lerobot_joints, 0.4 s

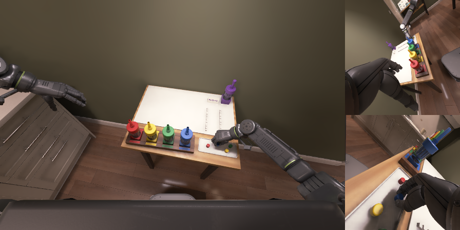R joints 14 45 -36 82 85 -61 -80, 415 -252 861, -1 0 -100, 12 99 -1, 11, tips 12 26 104, 21 49 106, 5 50 105, -8 33 53, -17 33 48. L joints -49 98 42 95 130 -68 -74, 437 391 1168, 0 1 -100, -26 97 0, 81, tips 13 10 103, 18 -89 104, 3 -90 105, -11 -90 102, -24 -88 86. Torso joints 898. Base. Head 0 55. Camera 125 1 1558, 57 0 -82, 0 -100 0
{"right_j1.pos": 14.3, "right_j2.pos": 45.3, "right_j3.pos": -35.6, "right_j4.pos": 81.9, "right_j5.pos": 85.5, "right_j6.pos": -61.3, "right_j7.pos": -79.8, "right_grip.pos": 14, "right_thumb_x.pos": 12.4, "right_thumb_y.pos": 25.7, "right_thumb_z.pos": 104.2, "right_index_x.pos": 20.6, "right_index_y.pos": 48.9, "right_index_z.pos": 105.8, "right_middle_x.pos": 5.1, "right_middle_y.pos": 50.2, "right_middle_z.pos": 105.0, "right_ring_x.pos": -7.8, "right_ring_y.pos": 33.4, "right_ring_z.pos": 52.7, "right_little_x.pos": -17.3, "right_little_y.pos": 33.1, "right_little_z.pos": 47.8, "left_j1.pos": -49.0, "left_j2.pos": 98.1, "left_j3.pos": 41.9, "left_j4.pos": 95.3, "left_j5.pos": 129.9, "left_j6.pos": -68.1, "left_j7.pos": -73.6, "left_grip.pos": 100, "left_thumb_x.pos": 12.7, "left_thumb_y.pos": 10.4, "left_thumb_z.pos": 103.3, "left_index_x.pos": 17.7, "left_index_y.pos": -89.1, "left_index_z.pos": 104.2, "left_middle_x.pos": 3.4, "left_middle_y.pos": -89.6, "left_middle_z.pos": 105.2, "left_ring_x.pos": -10.5, "left_ring_y.pos": -90.1, "left_ring_z.pos": 102.1, "left_little_x.pos": -23.7, "left_little_y.pos": -87.9, "left_little_z.pos": 85.7, "t1.pos": 898.5, "forward.pos": 0.0, "left.pos": 0.0, "turn_left.pos": 0.0, "pan.pos": 0.0, "tilt.pos": 55.0}

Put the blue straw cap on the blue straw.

{"right_j1.pos": 14.6, "right_j2.pos": 51.6, "right_j3.pos": -33.3, "right_j4.pos": 94.7, "right_j5.pos": 86.1, "right_j6.pos": -64.7, "right_j7.pos": -69.6, "right_grip.pos": 0, "right_thumb_x.pos": 14.3, "right_thumb_y.pos": 41.0, "right_thumb_z.pos": 99.7, "right_index_x.pos": 18.5, "right_index_y.pos": 40.6, "right_index_z.pos": 102.5, "right_middle_x.pos": 4.9, "right_middle_y.pos": 44.1, "right_middle_z.pos": 102.5, "right_ring_x.pos": -7.8, "right_ring_y.pos": 33.4, "right_ring_z.pos": 49.8, "right_little_x.pos": -17.3, "right_little_y.pos": 33.1, "right_little_z.pos": 45.8, "left_j1.pos": -49.0, "left_j2.pos": 98.0, "left_j3.pos": 41.9, "left_j4.pos": 95.3, "left_j5.pos": 129.8, "left_j6.pos": -68.1, "left_j7.pos": -73.6, "left_grip.pos": 100, "left_thumb_x.pos": 12.7, "left_thumb_y.pos": 10.4, "left_thumb_z.pos": 103.3, "left_index_x.pos": 17.7, "left_index_y.pos": -89.1, "left_index_z.pos": 104.2, "left_middle_x.pos": 3.4, "left_middle_y.pos": -89.6, "left_middle_z.pos": 105.2, "left_ring_x.pos": -10.5, "left_ring_y.pos": -90.1, "left_ring_z.pos": 102.1, "left_little_x.pos": -23.7, "left_little_y.pos": -87.9, "left_little_z.pos": 85.7, "t1.pos": 898.5, "forward.pos": 0.1, "left.pos": 0.1, "turn_left.pos": 0.0, "pan.pos": 0.0, "tilt.pos": 55.0}
